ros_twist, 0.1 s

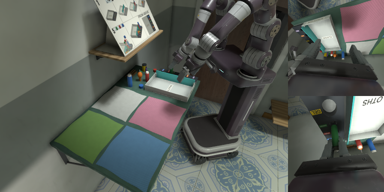R 414 -118 101, 40 -31 -86, 62 79 0, 21. L 440 189 215, 16 -34 -93, 90 45 0, 94. Base. Camera 794 890 704, -13 -76 -64, -98 18 -1

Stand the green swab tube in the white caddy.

right_twist: {linear: {x: -0.009, y: 0.000, z: 0.002}, angular: {x: 0.00, y: 0.00, z: 0.00}}
right_gripper: {position: 0.017}
left_twist: {linear: {x: 0.000, y: 0.000, z: 0.000}, angular: {x: 0.00, y: 0.00, z: 0.00}}
left_gripper: {position: 0.094}
cmd_vel: {linear: {x: 0.000, y: 0.000}, angular: {z: 0.00}}
